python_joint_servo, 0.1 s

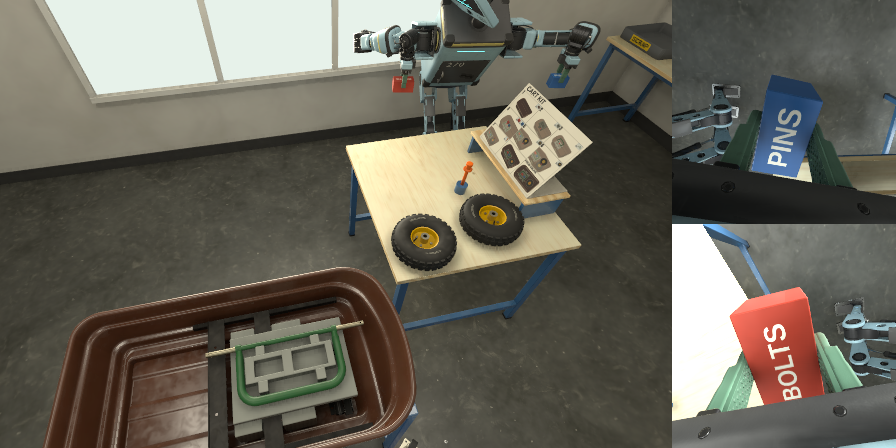R joints 140 82 -81 124 108 -109 -40, 369 -392 271, 0 1 -100, -100 8 0, 56. L joints 134 83 -74 124 107 -111 -50, 366 399 273, 1 0 -100, 100 -9 1, 43. Torso joints 327. Base. Camera 2047 -814 1227, -64 3 -77, 5 100 0
right.servo_j([2.442, 1.434, -1.418, 2.167, 1.881, -1.911, -0.697])
right.gripper.move(0.056)
left.servo_j([2.333, 1.447, -1.291, 2.172, 1.869, -1.935, -0.873])
left.gripper.move(0.043)
torso.move(0.327)
base.move(0.000, 0.000, 0.000)

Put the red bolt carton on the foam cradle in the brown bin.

right.servo_j([2.443, 1.433, -1.417, 2.166, 1.882, -1.912, -0.695])
right.gripper.move(0.051)
left.servo_j([2.333, 1.447, -1.291, 2.171, 1.869, -1.935, -0.874])
left.gripper.move(0.038)
base.move(0.002, -0.029, 0.006)
